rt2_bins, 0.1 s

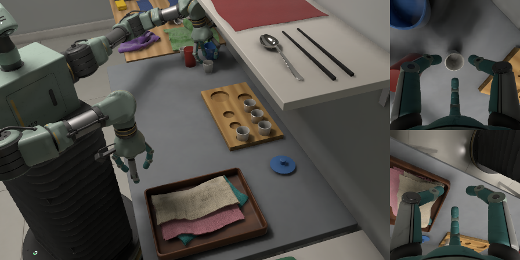R 461 60 114, 0 0 -100, -76 64 0, 50, tips 0 -33 147, 29 16 146, -29 17 146. L 170 751 75, 16 6 -99, 89 42 17, 60, tips 0 38 146, 33 -19 146, -33 -19 147. Base. Camera 1114 -369 899, -52 55 -65, 76 64 -6

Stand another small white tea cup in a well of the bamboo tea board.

0 128 128 128 128 128 128 164 128 128 128 128 128 128 128 128 128 129 128 124 128 128 128 148 128 128 128 128 128 128 128 128 128 128 128 128
